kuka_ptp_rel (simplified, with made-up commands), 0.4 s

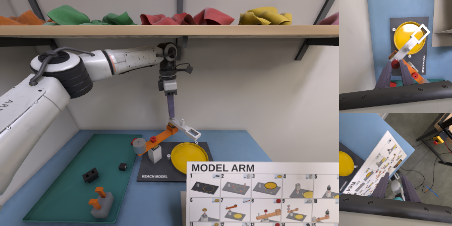R joints 142 64 -108 115 -57 108 -87, 334 -299 323, 0 0 -100, -65 -76 1, 40. L joints 111 21 -105 56 -67 91 148, 594 166 238, 2 -8 -100, -91 -41 1, 25. Torso joints 340. Base. Camera 155 28 530, 80 27 -54, 32 -95 0

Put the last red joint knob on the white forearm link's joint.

R: PTP_REL {A1 -0.01, A2 0.16, A3 -0.02, A4 0.01, A5 -0.06, A6 0.03, A7 -0.11}
L: PTP_REL {A1 -0.27, A2 -0.63, A3 -0.01, A4 -0.07, A5 -0.11, A6 -0.52, A7 0.68}
L: GRIP(0.0)
